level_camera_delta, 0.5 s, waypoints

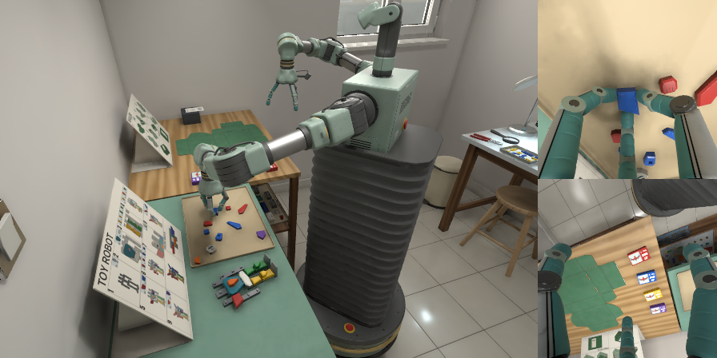R 73 438 1330, 0 100 0, -55 0 -83, 142, tips 0 -82 147, 71 41 147, -71 41 147. L -221 729 933, 0 100 0, 89 0 46, 26, tips 0 21 147, 19 -11 147, -18 -10 147. Base. Camera 748, -1 54 84, 100 1 0

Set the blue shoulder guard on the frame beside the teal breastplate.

R500500500 L501472498500496500485t500496499i494503498m505503498 B500500500
